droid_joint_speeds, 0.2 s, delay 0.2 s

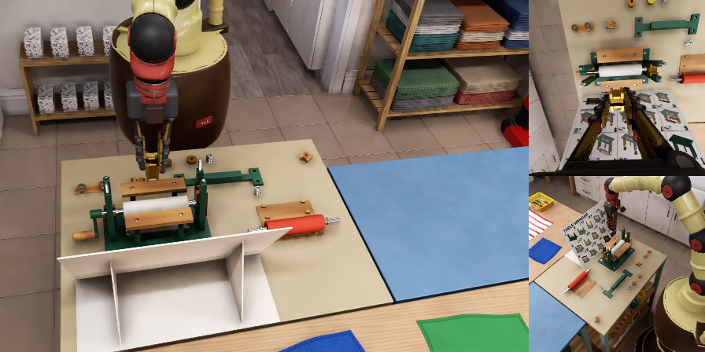R joints 35 20 20 78 -2 60 -9, 557 -380 266, 0 -4 -100, 42 91 -4, 25. Torso joints 288. Base. Camera 1307 -782 1017, -53 51 -68, 62 78 11

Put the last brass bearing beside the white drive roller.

[0.34, 0.00, 0.05, 0.05, 0.09, -0.09, -0.43, 0.88, 0.000, 0.000, 0.000, 0.00]
